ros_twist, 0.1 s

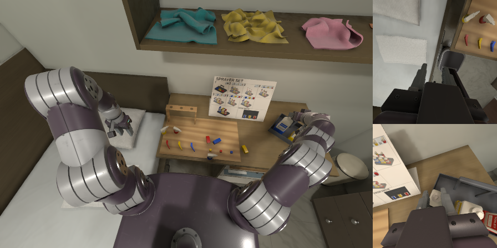R 614 -597 201, 70 -11 -71, -15 -99 0, 31. L 335 352 282, -1 0 -100, 3 -100 0, 40. Base. Camera 12 7 909, 55 6 -84, 11 -99 0

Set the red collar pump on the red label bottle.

right_twist: {linear: {x: -0.044, y: 0.035, z: 0.095}, angular: {x: 0.02, y: 0.22, z: 0.04}}
right_gripper: {position: 0.031}
left_twist: {linear: {x: 0.121, y: -0.134, z: -0.095}, angular: {x: 0.01, y: 0.01, z: 0.68}}
left_gripper: {position: 0.040}
cmd_vel: {linear: {x: 0.000, y: 0.000}, angular: {z: 0.00}}
